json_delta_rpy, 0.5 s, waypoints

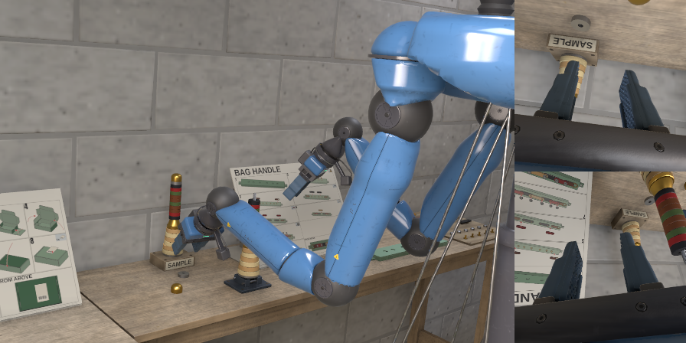R 532 -38 244, 55 23 -81, -38 92 0, 43. L 633 235 111, 70 -15 -70, 21 98 0, 46. Base. Camera -514 1198 622, 68 -71 -20, -71 -70 8

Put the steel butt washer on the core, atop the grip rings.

{"right": {"position": {"x": 20.4, "y": -145.9, "z": -4.7}, "rotation": {"roll": -0.1, "pitch": 0.3, "yaw": -18.2}}, "left": {"position": {"x": 55.0, "y": -46.8, "z": -55.4}, "rotation": {"roll": 0.0, "pitch": 0.2, "yaw": -7.9}}, "base": {"forward": 0.0, "left": 0.2, "turn_left": 0.0}}
